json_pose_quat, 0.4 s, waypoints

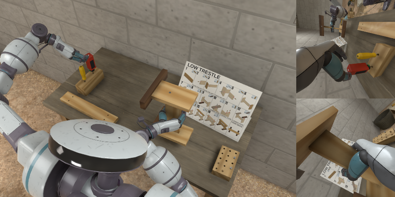R 631 16 230, 98 21 -7, 21 -98 -3, 24, tips 20 29 149, 30 80 151, 6 67 151. L 688 666 256, 69 -16 -71, 25 97 3, 57, tips 21 -19 153, 30 -97 154, 6 -96 154. Base. Camera -73 -300 1222, 53 36 -77, 51 -86 -4
{"right": {"position": [0.631, 0.016, 0.230], "rotation": [0.082, -0.729, -0.066, -0.676], "gripper": 0.024, "thumb": [0.020, 0.029, 0.149], "index": [0.030, 0.080, 0.151], "middle": [0.006, 0.067, 0.151]}, "left": {"position": [0.688, 0.666, 0.256], "rotation": [0.381, 0.125, 0.916, -0.033], "gripper": 0.057, "thumb": [0.021, -0.019, 0.153], "index": [0.030, -0.097, 0.154], "middle": [0.006, -0.096, 0.154]}, "base": [0.000, 0.000, 0.000]}

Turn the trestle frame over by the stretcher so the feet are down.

{"right": {"position": [0.617, 0.012, 0.225], "rotation": [-0.071, -0.725, -0.217, -0.649], "gripper": 0.009, "thumb": [0.029, 0.072, 0.135], "index": [0.030, 0.066, 0.148], "middle": [0.007, 0.057, 0.147]}, "left": {"position": [0.687, 0.665, 0.256], "thumb": [0.022, -0.019, 0.153]}}
